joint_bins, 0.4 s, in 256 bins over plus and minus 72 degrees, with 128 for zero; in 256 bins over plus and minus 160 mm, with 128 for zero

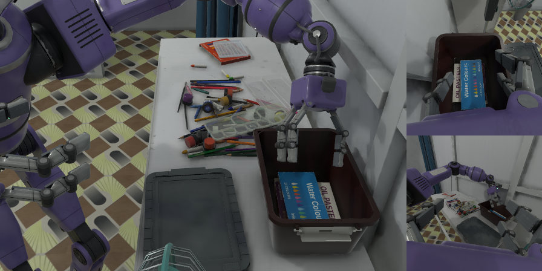R joints 66 48 13 114 -56 77 -19, 494 -69 364, -7 100 -7, 98 6 -17, 128. L joints -36 128 50 72 -23 54 -51, 689 355 162, 37 -53 -77, -65 -74 19, 101. Torso joints 368. Camera 960 -269 693, -55 59 -59, 73 68 0

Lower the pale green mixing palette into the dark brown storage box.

128 128 128 128 128 128 128 255 158 102 115 163 80 115 188 201 128
